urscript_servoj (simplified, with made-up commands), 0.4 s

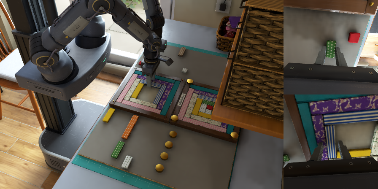R joints -33 57 -6 95 -20 40 46, 438 24 785, 0 0 -100, 0 -100 0, 40. L joints -1 38 -3 119 -41 28 -54, 391 201 773, 0 0 -100, -100 0 0, 24. Torso joints 470. Camera 785 -949 1716, -27 66 -70, 93 37 -1
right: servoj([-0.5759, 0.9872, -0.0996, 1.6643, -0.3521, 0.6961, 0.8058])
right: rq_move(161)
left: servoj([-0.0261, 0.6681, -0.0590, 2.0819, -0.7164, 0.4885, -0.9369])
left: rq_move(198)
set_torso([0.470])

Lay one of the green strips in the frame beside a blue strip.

right: servoj([-0.5751, 0.9631, -0.1161, 1.6772, -0.3331, 0.7031, 0.8410])
left: servoj([-0.0438, 0.6500, -0.0610, 2.0827, -0.6870, 0.5062, -0.8925])
left: rq_move(254)
